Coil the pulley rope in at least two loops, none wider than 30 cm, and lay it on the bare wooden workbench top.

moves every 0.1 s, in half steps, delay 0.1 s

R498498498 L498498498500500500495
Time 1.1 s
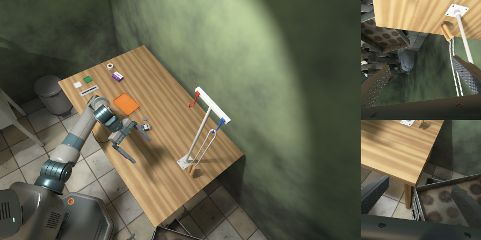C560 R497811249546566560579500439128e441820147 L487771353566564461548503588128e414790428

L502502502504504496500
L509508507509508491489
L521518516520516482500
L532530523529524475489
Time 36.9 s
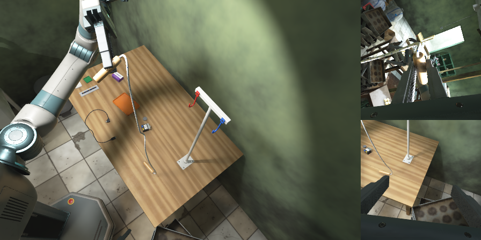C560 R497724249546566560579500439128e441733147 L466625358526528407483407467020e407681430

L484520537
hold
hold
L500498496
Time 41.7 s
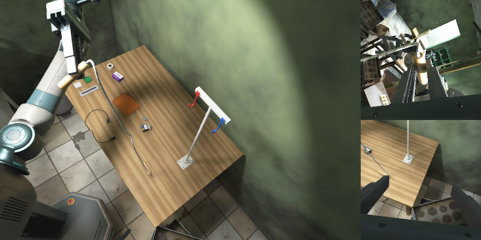C560 R497724249546566560579500439128e441733147 L445620348524526406478407469020e401680431

L445496593500500498500e423508507
L458498598e449508503
L464500601
L470500604500500498500
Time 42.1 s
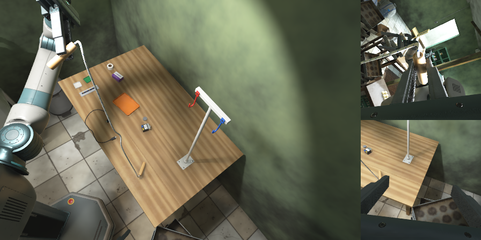C560 R497724249546566560579500439128e441733147 L437619362524525406477407470020e390681432

L474498604
L476498604
L478498598
L485500569
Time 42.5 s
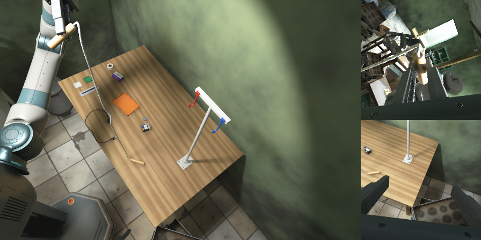C560 R497724249546566560579500439128e441733147 L432619382524524406476407470020e388682432

hold
hold
L496498496
Le496500500
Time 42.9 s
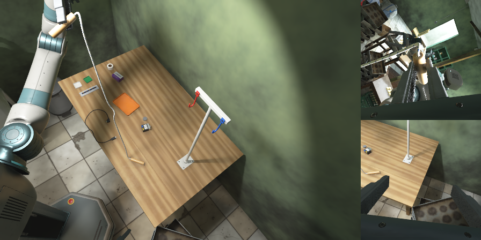C560 R497724249546566560579500439128e441733147 L431620389524525406477408470020e389681432

hold
hold
hold
hold
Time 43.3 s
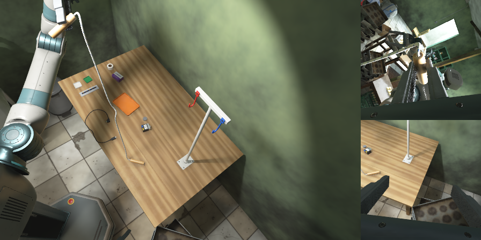C560 R497724249546566560579500439128e441733147 L431620389524525406476408470020e388681432

hold
L496496498
L494496499
hold
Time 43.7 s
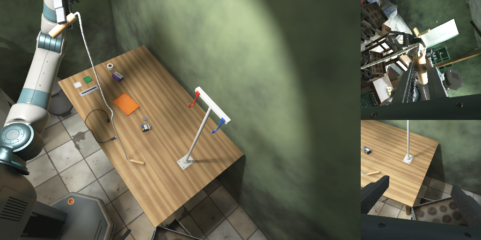C560 R497724249546566560579500439128e441733147 L431620389524525406477408470020e389681432

hold
hold
hold
hold
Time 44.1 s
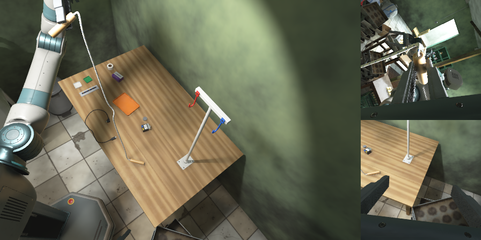C560 R497724249546566560579500439128e441733147 L431620389524525406477408470020e389681432

hold
hold
hold
hold
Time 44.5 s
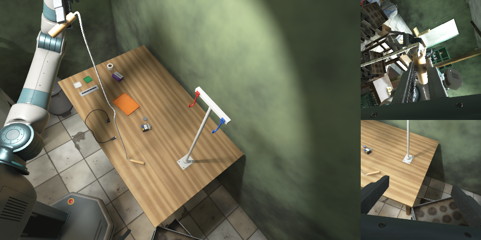C560 R497724249546566560579500439128e441733147 L431620389524525406477408470020e389681432

hold
hold
hold
L490504459500500502500
L487512422499500506500e468516501
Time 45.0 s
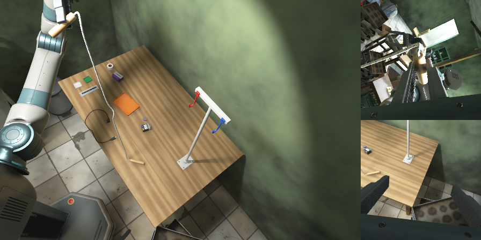C560 R497724249546566560579500439128e441733147 L431620389524525406477408470020e388681432

L486518390501500510500e458516500
L489520382501500512500e462512500
L499520381501500514500e474506499
L511520383499500514500
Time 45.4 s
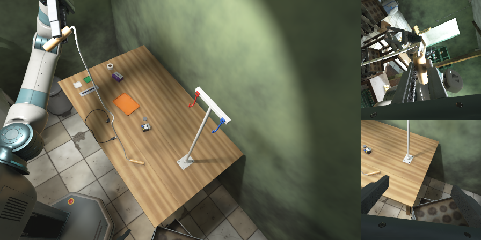C560 R497724249546566560579500439128e441732147 L430623372523527406482407469020e382683432

L523522386499500514500
L535520389499498514500
L547520392500498516500
L554518397500498516500
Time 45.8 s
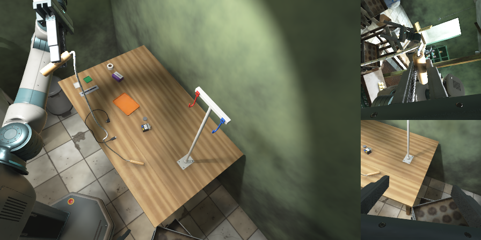C560 R497724249546566560579500439128e441732147 L434627353521528406490405469020e385682432

L566518402500498516500
L573516409498498516500
L582516420498498518500e644508482
L587512432500496520500e680524467
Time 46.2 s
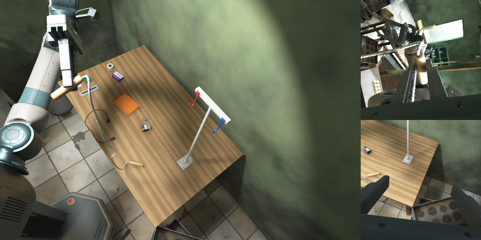C560 R497724249546566560579500439128e441732147 L444630339519531407499405468020e397680432

L596510441500496520500e693530452
L605506450502496522500e678522441
L614502461502496524500
L615500473502494524500
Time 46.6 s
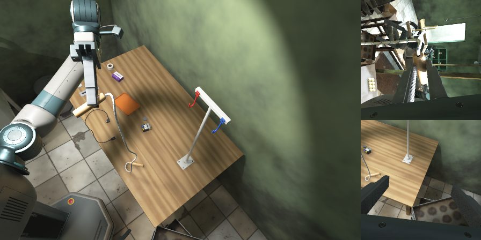C560 R497724249546566560579500439128e441733147 L464632328516534407513406468020e434684422

L617496491501494526500
L620496508503492526500
L618506527503488528500
L613520541505484529500e532486477
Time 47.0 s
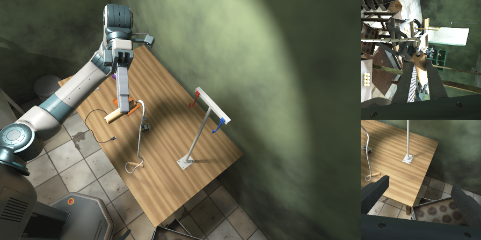C560 R497724249546566560579500439128e441733147 L482632326513537408527409468020e446683415

L601534558505480527500e504490496
L587544573507476527500
L570550587508474525500
L553554598507472527500
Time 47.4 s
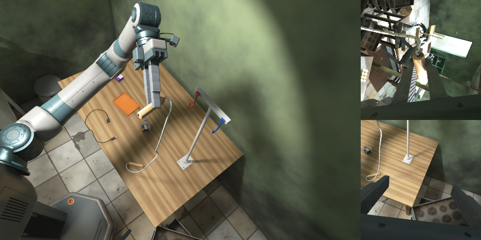C560 R497724249546566560579500439128e441733147 L502638337516542411547417469020e449682413

L532556604505472527500
L514558606505470527500
L492558604505470527500
L472558598505470527500
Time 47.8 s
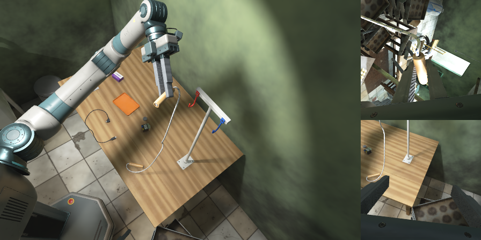C560 R497724249546566560579500439128e441733147 L508648354523548415564427476020e440684419

L451558588505470529500
L435560574505470529500
L418562556507468529500
L408562537509468529500
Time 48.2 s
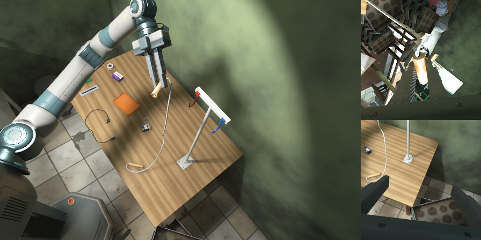C560 R497724249546566560579500439128e441733147 L501659369529554421579439487020e419684428

L402564515511466531500
L402566495513466531500
L408572471519464534500
L414574452523464536500
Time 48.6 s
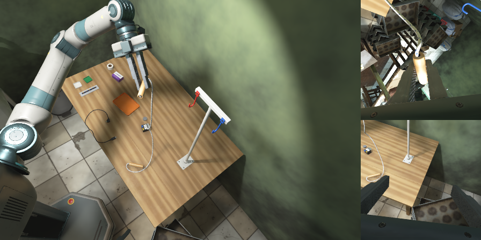C560 R497724249546566560579500439128e441733147 L485670372534565432589455501020e395679432

L426578435528464539500
L437582426530464539500
L452588419533464537500
L462592416531464537500
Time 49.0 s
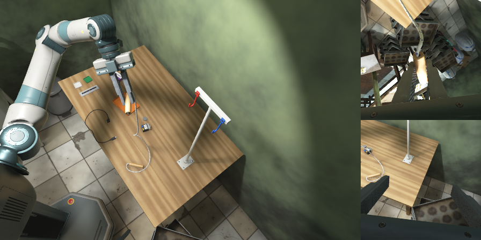C560 R497724249546566560579500439128e441733147 L473684361530582452595474516020e394676431

L478590414527464533500
Re500500500 L492588413521464528500e716590452
L512584413516462524500e711590438
L527582412510462519500e676566429
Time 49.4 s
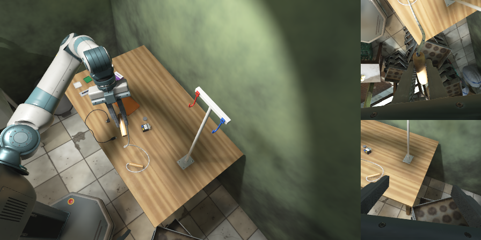C560 R497724249546566560579500439128e441732147 L470700347522593471593489534020e426688426

L541578411505462515500e635542435
L552576417501462510500
L569574428497462506500
L582574442494464501500
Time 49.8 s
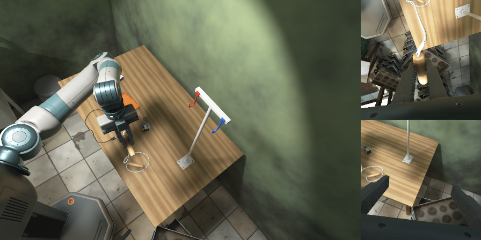C560 R497724249546566560579500439128e441732147 L478714333519596479584495553020e447695415

L595574457492464499500
L601572472488464497500
L580554484490472497500
L547530492
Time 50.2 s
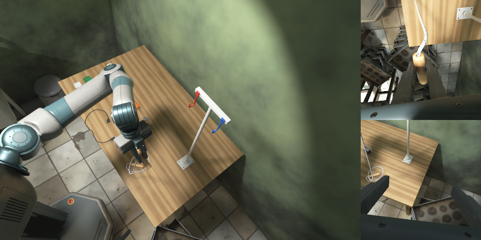C560 R497724249546566560579500439128e442732147 L494727326522595479571499570020e453703410

L516508498498494496500
hold
hold
hold
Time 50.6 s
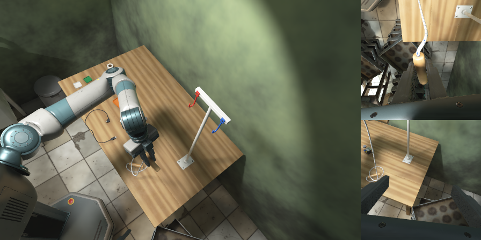C560 R497724249546566560579500439128e442732147 L498729325525594478568499573020e453704410

hold
L498498500
L498498500
hold
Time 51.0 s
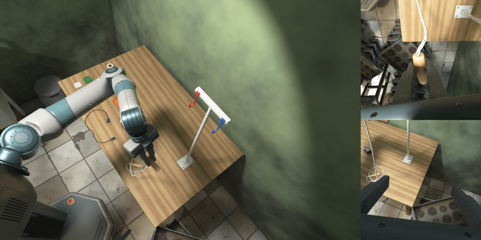C560 R497724249546566560579500439128e442732147 L498730325524594478568499573020e453704410

hold
hold
hold
hold
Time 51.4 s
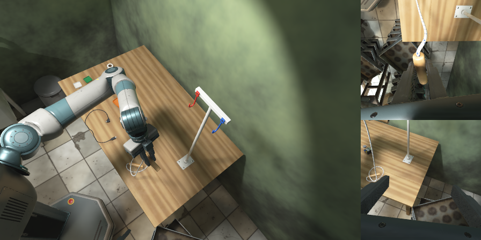C560 R497724249546566560579500439128e442732147 L498730325525594478568499573020e453704410

hold
hold
L534522505498486496500
L569546517499472492500
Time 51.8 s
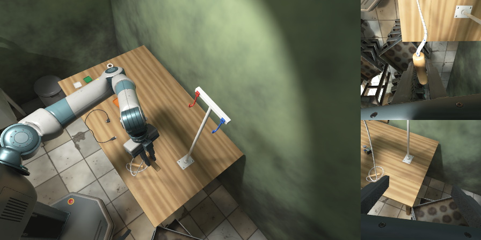C560 R497724249546566560579500439128e442732147 L498730325525594478568499573020e453704410

L595566533497460488500
L596572551499456486500
L586574571500452482500
L572576583502450480500
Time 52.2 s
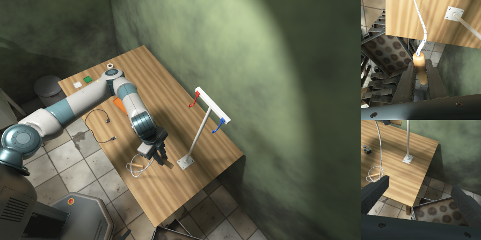C560 R497724249546566560579500439128e442732147 L514741332534593484550497586020e451708410

L555578594502448478500
L541578600502446478500
L522580605500446480500
L504582605500446484500
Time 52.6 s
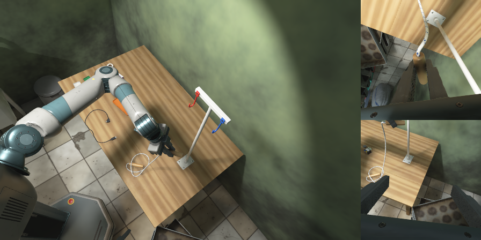C560 R497724249546566560579500439128e441732147 L524756350548587498517492598020e440711417

L486584603497446488500
L470586600495448491500
L453588592492448497500
L437590586491448505500
